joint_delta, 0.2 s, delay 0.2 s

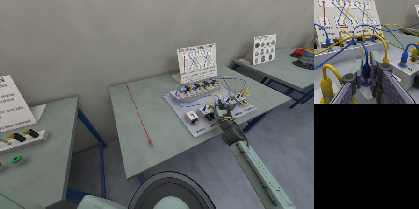R joints 96 72 -98 119 5 -18 -115, 809 -200 901, 99 12 -9, 12 -99 2, 11. Torso joints 621. Base. Camera 235 24 1354, 69 22 -69, 30 -95 0

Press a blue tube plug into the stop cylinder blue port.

R501498499500498501500511 B500500500
